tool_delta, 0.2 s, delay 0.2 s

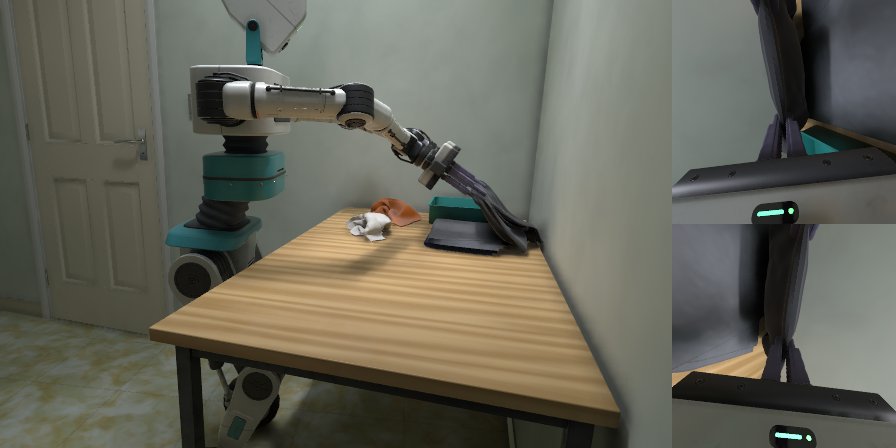R 406 190 1236, 81 54 -25, 51 -84 -16, 8. L 457 190 1400, 81 54 -25, -51 84 16, 8. Base. Camera 1120, 0 22 98, 100 -2 0

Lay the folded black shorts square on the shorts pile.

R499467488506500500498 L500533488494500500497 B500500500
